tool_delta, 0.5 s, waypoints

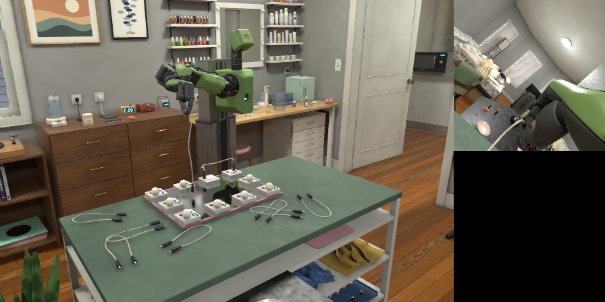R -137 219 1198, 12 80 -59, 53 -56 -64, 0, tips 13 36 124, 16 58 125, 7 45 66, -10 42 58. Base. Camera 1415, -1 29 96, 100 2 0

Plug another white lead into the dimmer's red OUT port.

R501497505501500499499t501505499i501495499m500500500r500500499 B500500500
